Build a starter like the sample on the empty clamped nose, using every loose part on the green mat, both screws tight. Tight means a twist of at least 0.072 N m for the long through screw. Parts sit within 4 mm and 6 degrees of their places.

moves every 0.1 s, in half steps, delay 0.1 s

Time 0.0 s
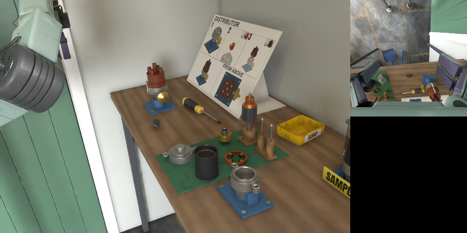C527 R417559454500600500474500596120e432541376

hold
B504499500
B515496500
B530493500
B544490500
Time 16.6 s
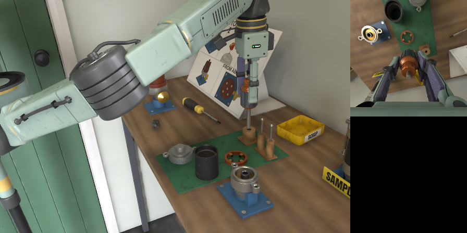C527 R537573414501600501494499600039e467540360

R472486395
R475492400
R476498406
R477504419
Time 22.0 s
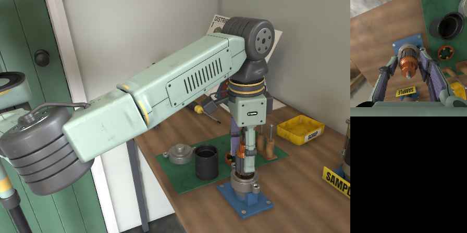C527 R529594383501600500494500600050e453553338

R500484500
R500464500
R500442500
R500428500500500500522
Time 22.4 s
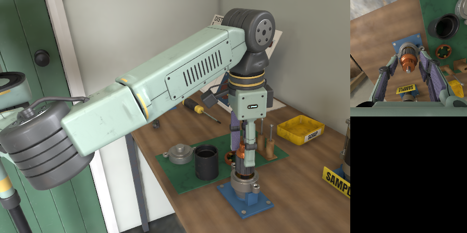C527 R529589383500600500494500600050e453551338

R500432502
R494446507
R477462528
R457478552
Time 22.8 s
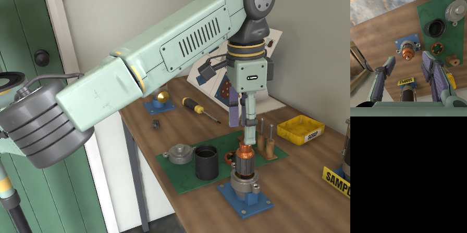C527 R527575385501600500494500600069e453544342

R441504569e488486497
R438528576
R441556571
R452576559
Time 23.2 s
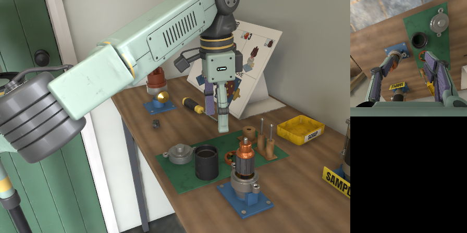C527 R514580400501600499494501600072e451543340

R469584538
R483580521
R492558508
R497536503
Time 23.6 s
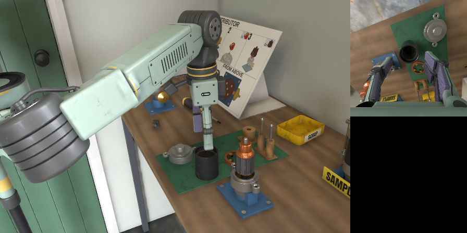C527 R510596406501600499494501600072e452550338

R500516500
hold
hold
hold
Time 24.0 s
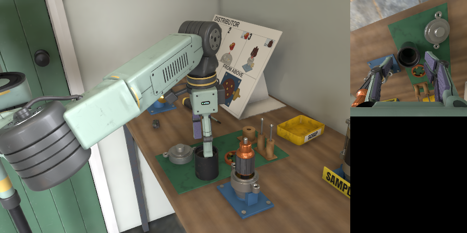C527 R510598406501600500494500600072e452551338

R500512500
R500524500500500502500
R502532500
R502534500
R500528500
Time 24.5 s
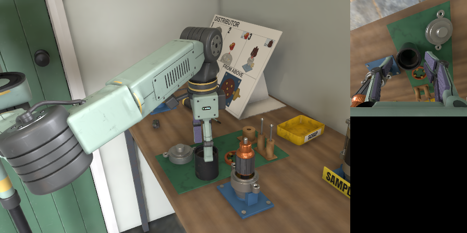C527 R510603406500600500494500600072e453554337

R500518500
R498508500
hold
R500500500
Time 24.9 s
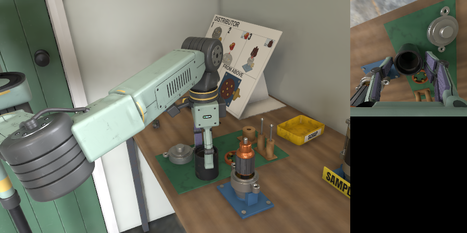C527 R510606406500600500494500600072e453555337

R500500500500500500460
R500500500500500500460
R500500500500500500460
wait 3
R500500500500500500460
R500500500500500500460
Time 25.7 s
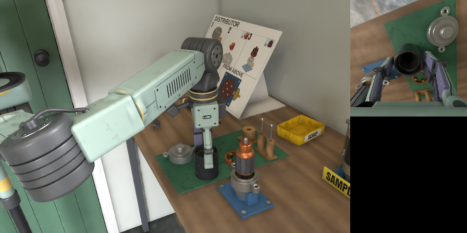C527 R510606406500600500494500600064e453555337

R500500500500500500490
R500500500500500500490
R500500500500500500490
hold
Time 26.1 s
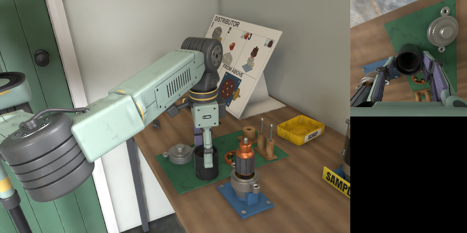C527 R510606406500600500494500600059e453555337

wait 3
R500482500
R500462498
R503428497
R505402495e493450513
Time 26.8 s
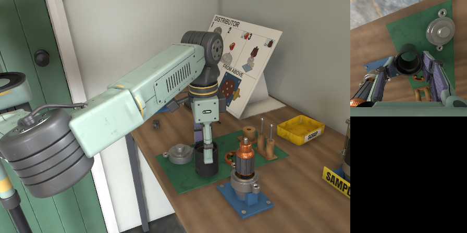C527 R510602406499600500494500600059e452553337

R511386488e492444517
R517390481e496452520
R525392473e499456522
R529400463e499460522
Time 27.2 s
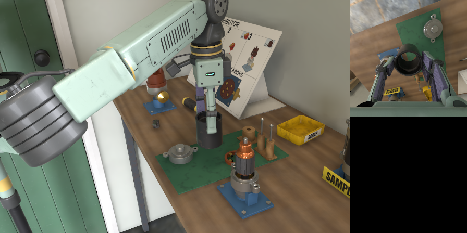C527 R513579403499600500494500600059e451543341

R540410450e503466523
R548430441e507476522
R554462434e511490515
R553492436e512504509
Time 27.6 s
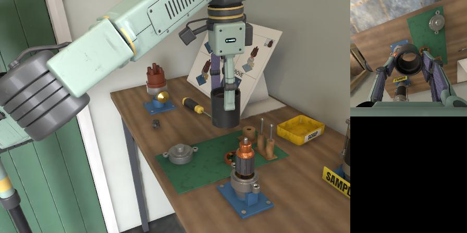C527 R523561390499600500494500600059e453536346

R539524454e507516497
R520542474
R507546489
R501544496
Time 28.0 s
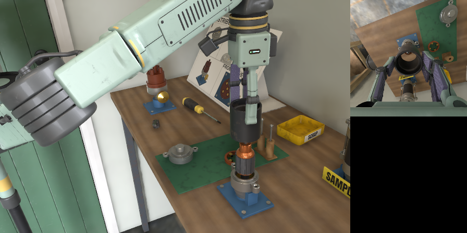C527 R529567383500600500494500600059e454539346

R500540500
R500538500
R500538500
R500538500
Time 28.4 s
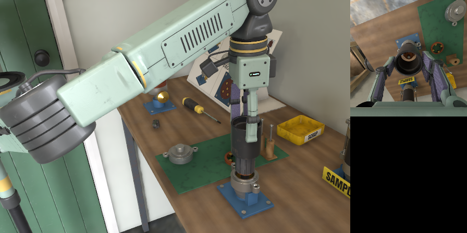C527 R529578383500600500494500600059e454545342

R500536502
R498532500
R498528500
R500520500
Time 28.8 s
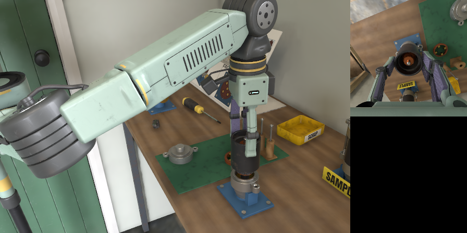C527 R529585383500600500494500600059e453548340

hold
hold
R498496500
hold
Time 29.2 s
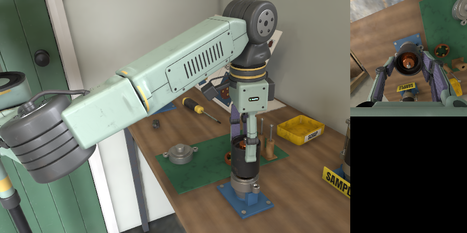C527 R529587383500600500494500600059e453549339

hold
R500498500
R500502500
R500504500
R498506500
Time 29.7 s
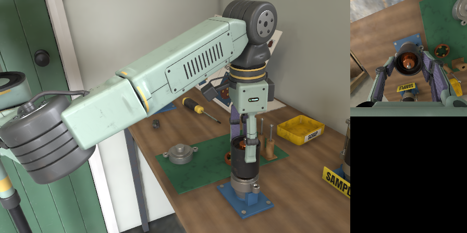C527 R529588383500600500494500600059e453550339

R498504500
R500506500
R500506500
R500506500
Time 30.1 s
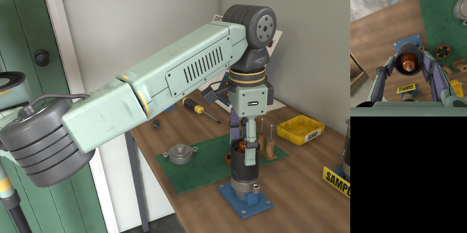C527 R529590383500600500494500600059e453551339

R500504500
R500504500
R498502500
hold
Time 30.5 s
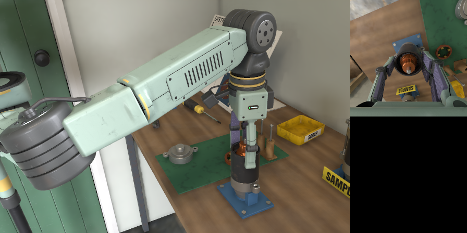C527 R529591383500600500494500600059e453551338

hold
hold
R500502500500500500514
R500500500500500500509
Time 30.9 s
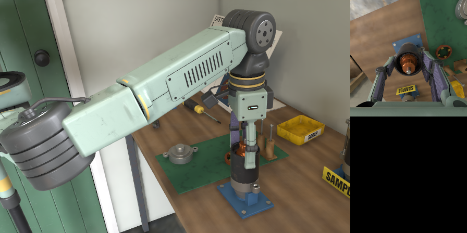C527 R529591383500600500494500600059e453551338

hold
hold
hold
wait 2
R500484500
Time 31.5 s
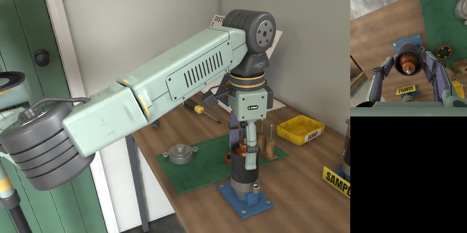C527 R529591383500600500494500600068e453551338

R500464500
R500444500
R500434502500500500504
R500442510
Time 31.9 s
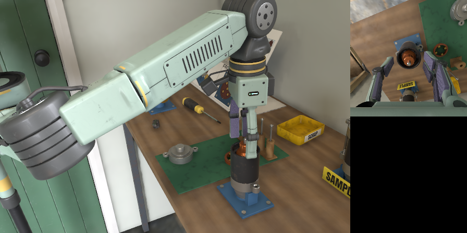C527 R529583383500600500494500600068e453548340

R501458523
R504476554
R505494585
R504520599500500500500
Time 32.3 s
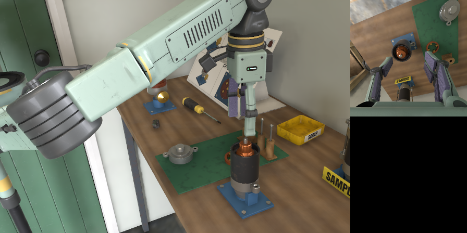C527 R529575391500600500494500600072e456543344

R505546595
R504570583
R503584568e527528516
R503596552
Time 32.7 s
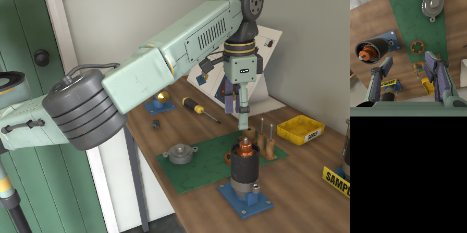C527 R530588412500600499494501600072e465547353

R502598537
R501596523
R499584512
R499560504
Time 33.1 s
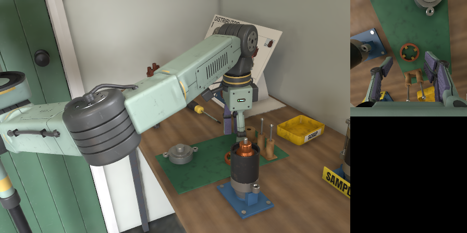C527 R530606417500600500494500600072e468554353

R500536500
R500516500
hold
hold
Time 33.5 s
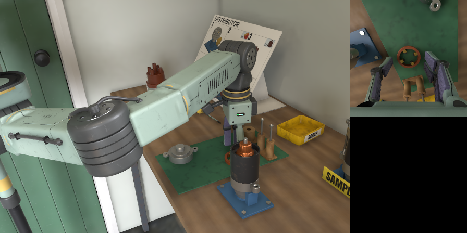C527 R530613417500600500494500600072e468558352

R500510500
R500522500
R500526500
R500520500
hold
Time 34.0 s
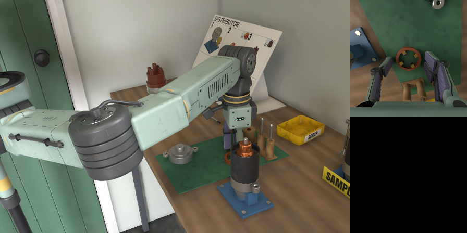C527 R530616417500600500494500600072e468560352

hold
R502500500500500500460
R502500500500500500460
R500500500500500500460
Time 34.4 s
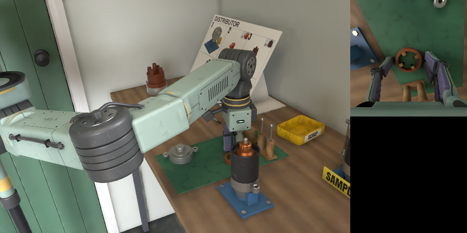C527 R530617417500600500494500600070e469561352

R500500500500500500460
R500500500500500500460
R500500500500500500490
R500500500500500500490
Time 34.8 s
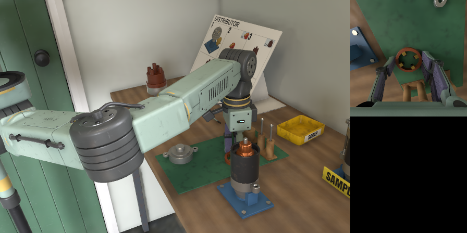C527 R530617417500600500494500600058e469561352

R500500500500500500490
hold
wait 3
R500482500
R500460498500502500500
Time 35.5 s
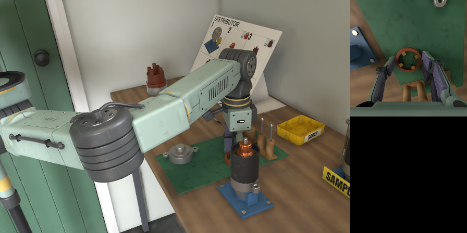C527 R530616417500600500494500600058e469560352

R499430494500504500500
R498408489500508500500
R499394479500510500500
R499392467500512500500
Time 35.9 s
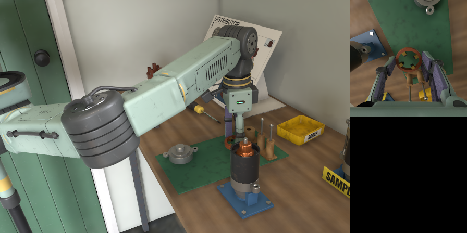C527 R530598415500600500499500600058e466552352

R498398454500514500500
R497406442500516500500
R496422427500514502500
R495438413500514502500
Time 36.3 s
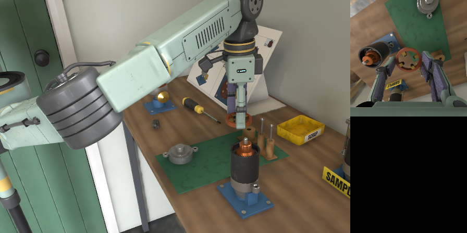C527 R530580405501600500509499600058e462544351

R496466407498512500500
R496492409498508500500
R497514432500506500500
R499526461
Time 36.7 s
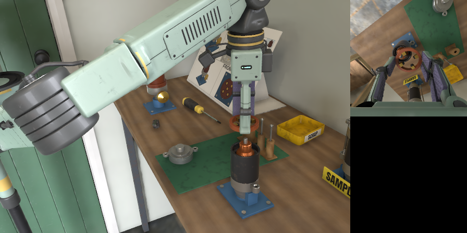C527 R529575385500600501517499599058e454543343

R500530484
R499526494
R500516500
hold
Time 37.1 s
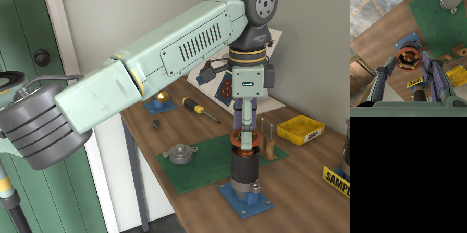C527 R529580383500600500517499599058e453545341

hold
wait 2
R502504500498500502500
R502506500
R500510502
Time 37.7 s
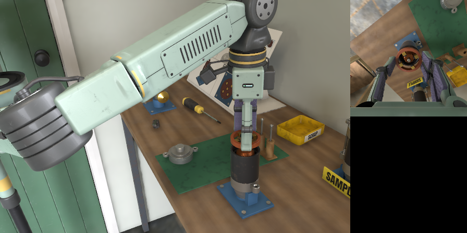C527 R529581383500600500517500599058e453545341

R500510500
R500510500
R500510500
R500512500
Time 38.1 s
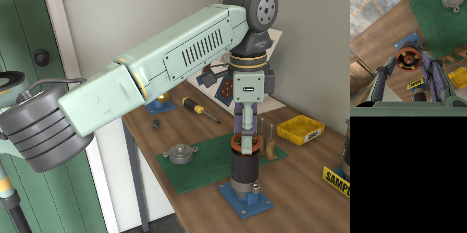C527 R529583383500600499517501599058e453546341

R500510500
R500510500
R500508500
hold
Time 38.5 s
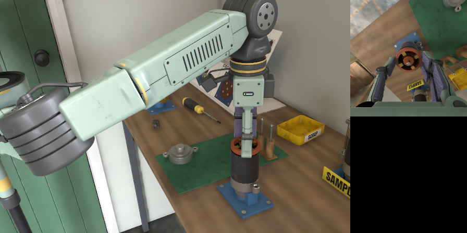C527 R529585383500600499517501599058e453547340

hold
R500500500500500500515
R500500500500500500510
hold
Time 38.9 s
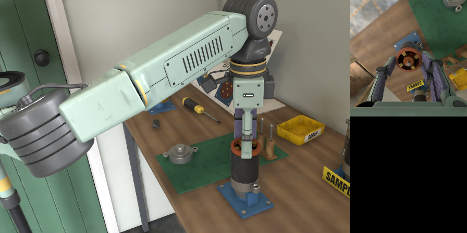C527 R529585383500600500517500599059e453547340

hold
hold
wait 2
R500482500
R500464500500500500468
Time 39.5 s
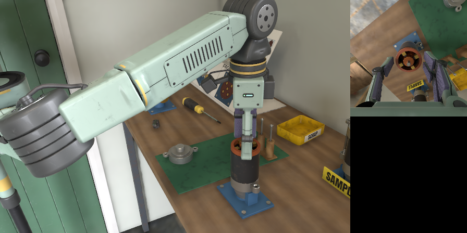C527 R529585383500600500517500599068e453547340

R497452503
R491454510
R474466533e490474506
R454484557
